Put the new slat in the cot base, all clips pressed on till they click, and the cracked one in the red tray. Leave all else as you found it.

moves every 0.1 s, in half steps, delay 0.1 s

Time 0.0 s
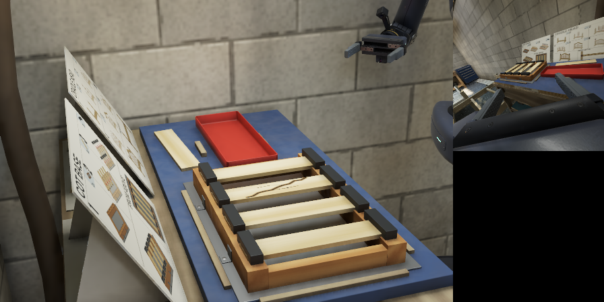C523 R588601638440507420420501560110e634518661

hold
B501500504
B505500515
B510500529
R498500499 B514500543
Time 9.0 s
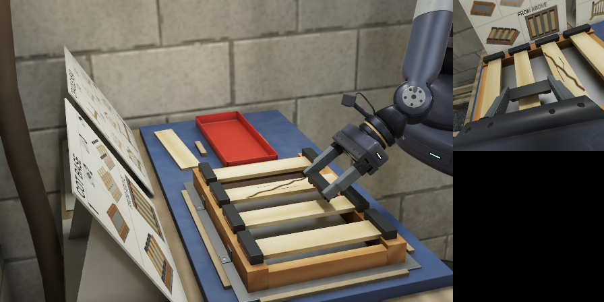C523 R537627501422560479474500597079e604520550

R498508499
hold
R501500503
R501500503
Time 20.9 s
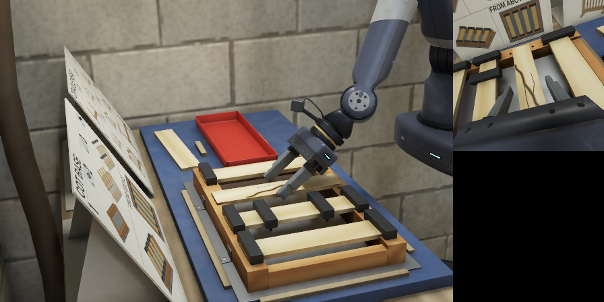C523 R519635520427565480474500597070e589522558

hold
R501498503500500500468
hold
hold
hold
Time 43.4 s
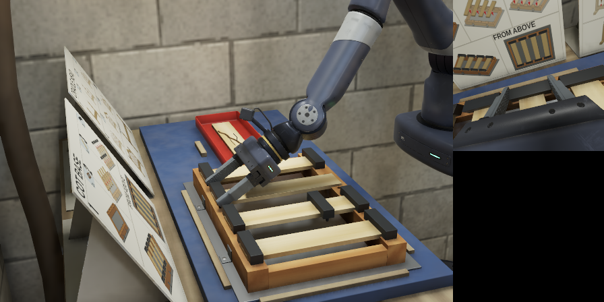C523 R489633512419555478474500597079e576535556

hold
hold
hold
hold
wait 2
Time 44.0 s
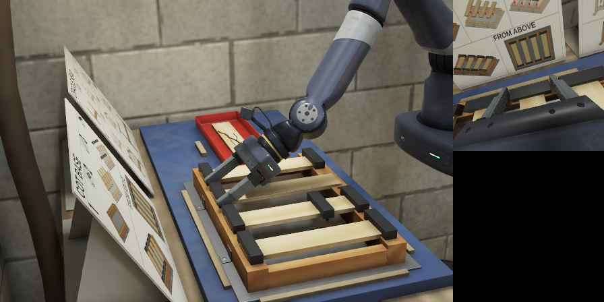C523 R489633512419555478474500597088e576534556

hold
R501494503
R502484501
R502472501
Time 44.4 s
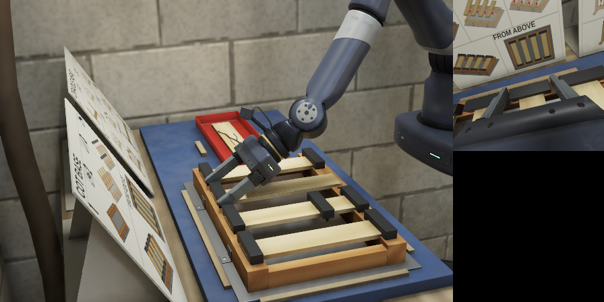C523 R489632512420556479474500597088e577534556

R504464501
R518460498
R539460492
R565464484501500498500
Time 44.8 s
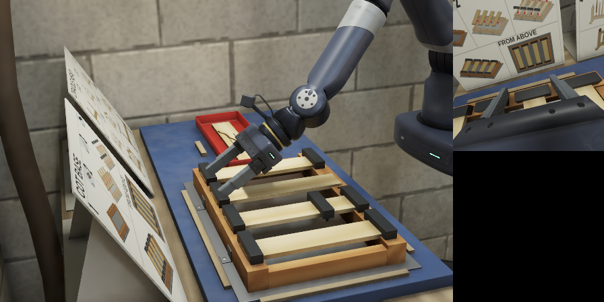C523 R491626511420556478474500597088e580530558

R585474480
R594484477501500498500
R596490478
R596496478499500497500
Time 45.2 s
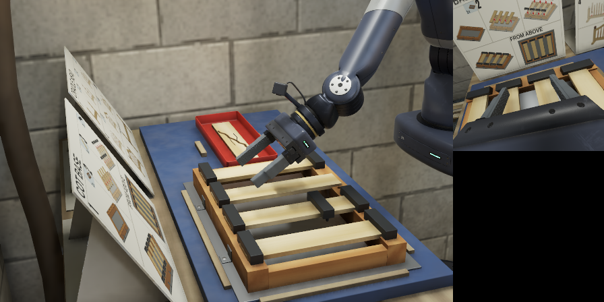C523 R508620507421557479474500597088e591522557

R596502478
R592508478501500498500
R585514478
R562522485501502498500
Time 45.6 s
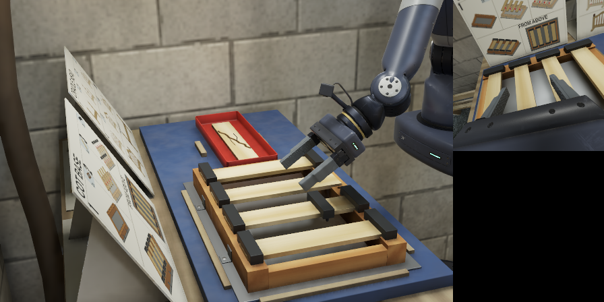C523 R529621502421558479474500597088e602518554

R538526494
R517518499
hold
R499502502
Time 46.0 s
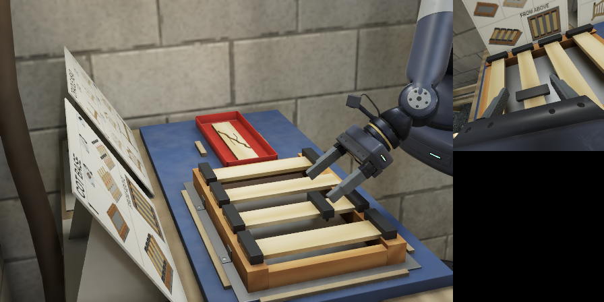C523 R539625500422558480475500597088e605520549

hold
hold
hold
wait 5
R495514503
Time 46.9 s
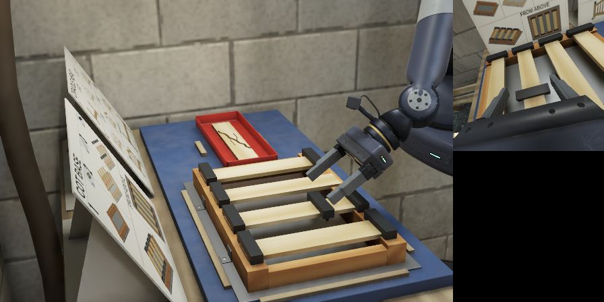C523 R538626500422559479475500597088e605520549

R490528503500498500500
R490532503
R493528502
R496520501
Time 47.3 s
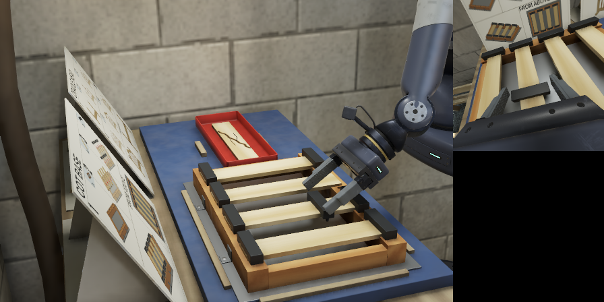C523 R537631500422559479474500597088e602523547

R499510502
R499502502
hold
hold
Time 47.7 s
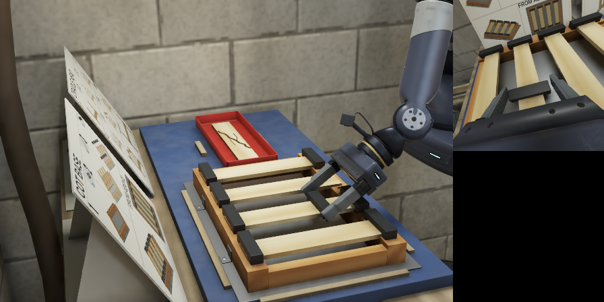C523 R536634499422559479474500597088e601525545

R501498503498500499480
hold
hold
hold
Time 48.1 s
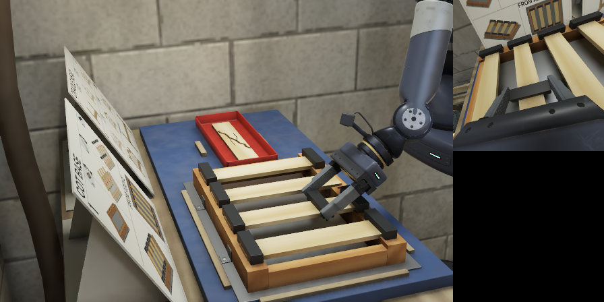C523 R536634499422559478474501597079e601525545

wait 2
R501492503
R501484503
R499472502
R501464504
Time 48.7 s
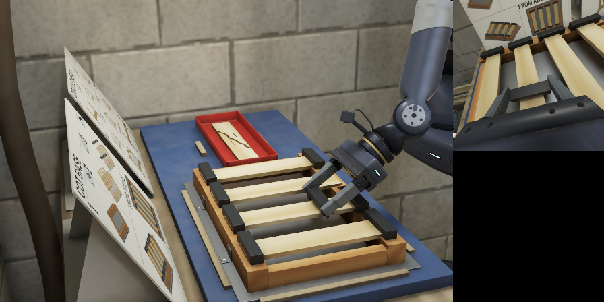C523 R536632500422559478474501597079e601524546

R507460522
R515460543
R524468572
R531484591
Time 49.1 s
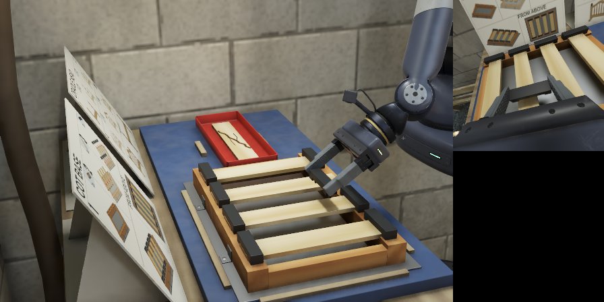C523 R539623506422559478474501597079e605518553

R534504594
R531518589
R522528565
R513532536501502498500
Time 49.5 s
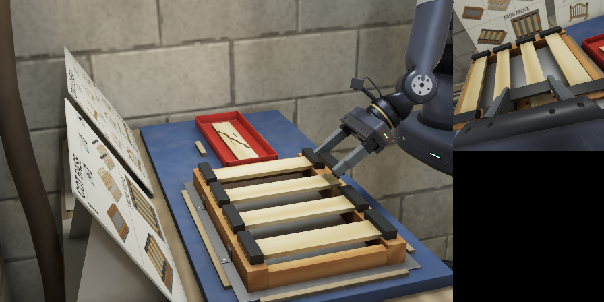C523 R545625525422558478474501596079e607512561

R505524516
R502512507
hold
hold
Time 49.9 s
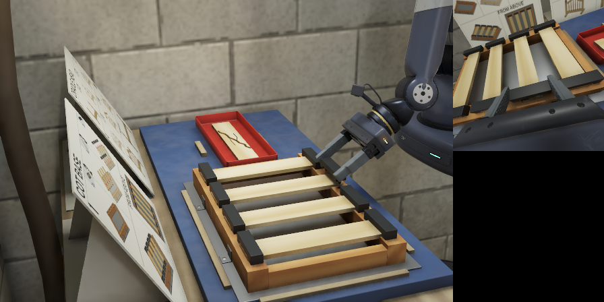C523 R547630528422559479475501597079e604514559

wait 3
R498508499500498500500
R498516499501498503500
R498516499
R500512500
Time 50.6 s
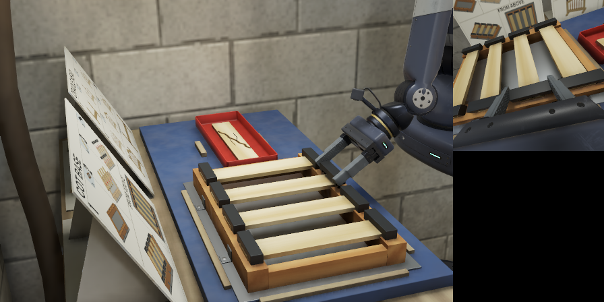C523 R546632528422559479474500596079e603516557

R501510503
R501508503
R501506503
R501506503501500498500
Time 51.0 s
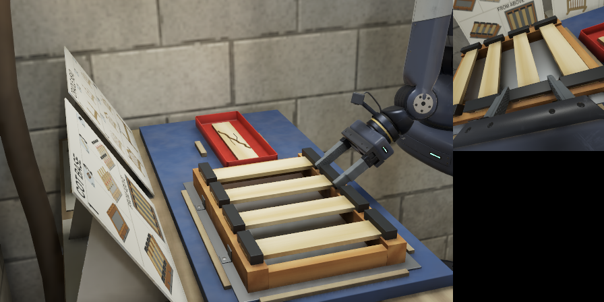C523 R546633528421558478474500597079e602518554

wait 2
R501512503
R501516503
R501520503
R499522502
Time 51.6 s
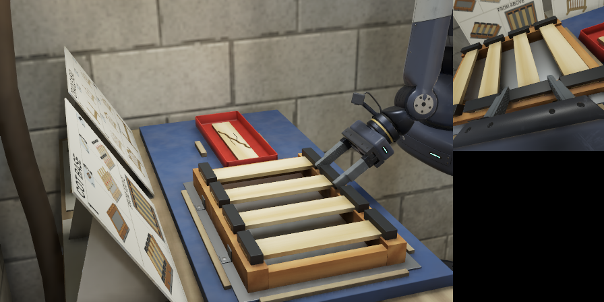C523 R546634528421558478474500597079e601518554

hold
R499520502
R499514502
R499506502
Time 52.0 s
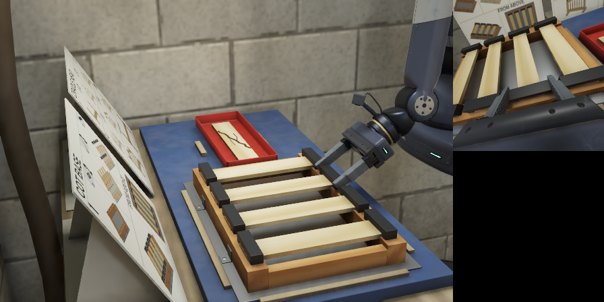C523 R546634528421557478474500597079e601519553

R499500502
R499496502
hold
hold
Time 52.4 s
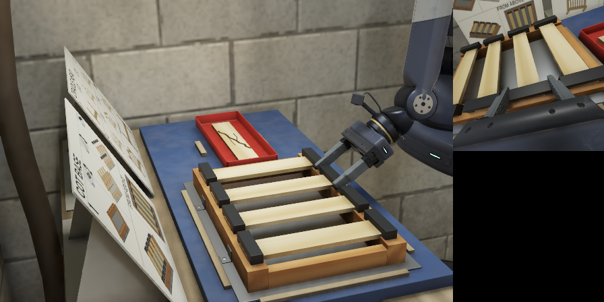C523 R546634528422558479474500597079e602518555

R499496502500500500510
R499496502500500500509
R501498503
hold
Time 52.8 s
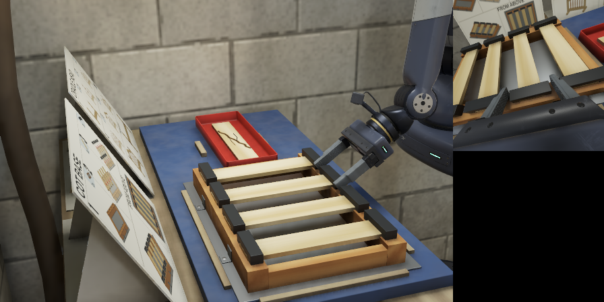C523 R546633528422558479474500597088e602518555

hold
R501492503
R501484503
R500474500
R500466500
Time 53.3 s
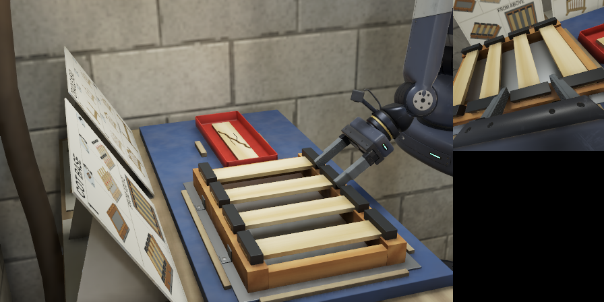C523 R546632528422558479474500597088e603516556

R506454502
R513448506499500502500
R527436509498500506500
R540428512497500508500
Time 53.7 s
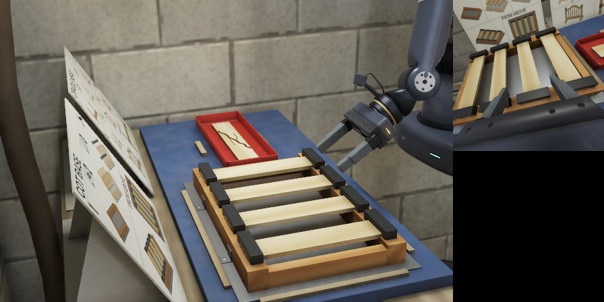C523 R548622528421558479474500597088e609510564

R548430514497500509500
R548440514499500510500
R539456511499500508500
R525472508498500506500
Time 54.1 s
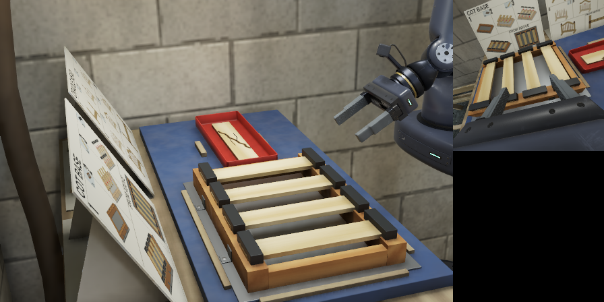C523 R557608531418552478474500596088e622503578

R513486504
R504494501
hold
hold
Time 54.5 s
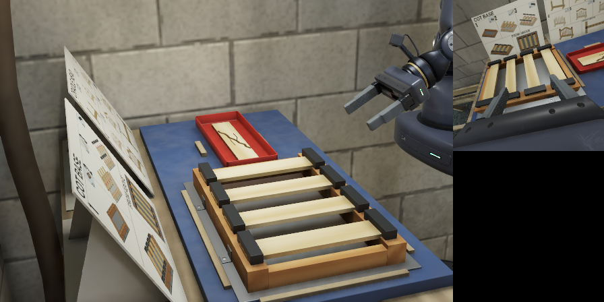C523 R561604532417550477474500596088e626501582

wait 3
R498502499
hold
R499500502
hold
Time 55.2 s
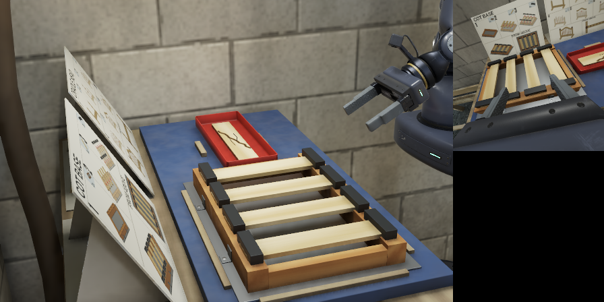C523 R561605532417550477474500596088e625501581

hold
hold
hold
hold
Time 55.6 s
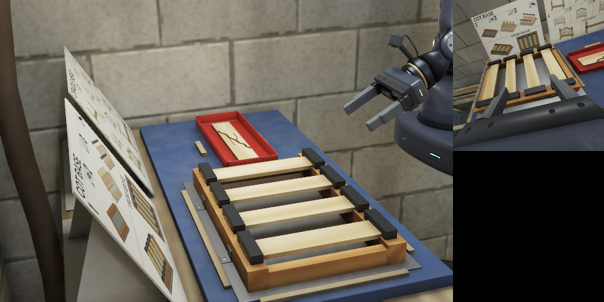C523 R561605532417550477474500596088e625501581

hold
hold
hold
hold
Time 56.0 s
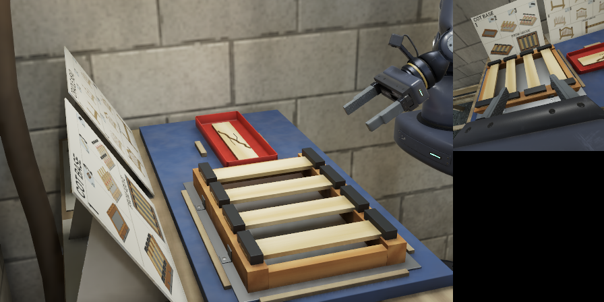C523 R561605532417550477474500596088e625501581

done
